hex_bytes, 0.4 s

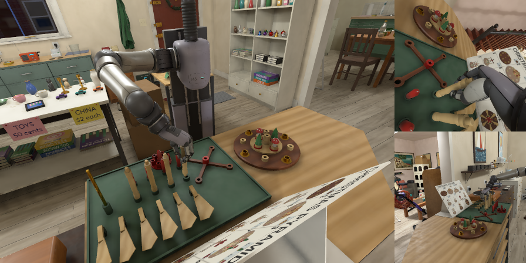R -70 373 444, 0 100 0, 97 0 -23, 8, tips 12 28 104, 17 52 106, 3 45 105, -11 43 102. Base. Camera 485, -4 54 84, 100 7 0

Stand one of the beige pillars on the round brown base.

918AAA4F87E0803804FFF8008008008008008008007F1807800800800800800800
